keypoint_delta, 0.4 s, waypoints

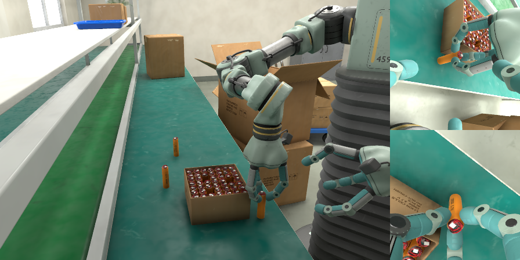R 149 404 591, 0 100 0, 24 0 -97, 12, tips 0 -13 145, 12 7 145, -13 7 145. L 249 334 521, -73 53 43, -46 -85 27, 89, tips 0 53 147, 45 -26 147, -45 -26 146. Camera 1223, -1 37 93, 100 2 0

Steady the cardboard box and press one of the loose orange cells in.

R490430509503500490497500514t500512494i485491490m516491490 L487505506508515497496489504t500492500i494504500m507504500
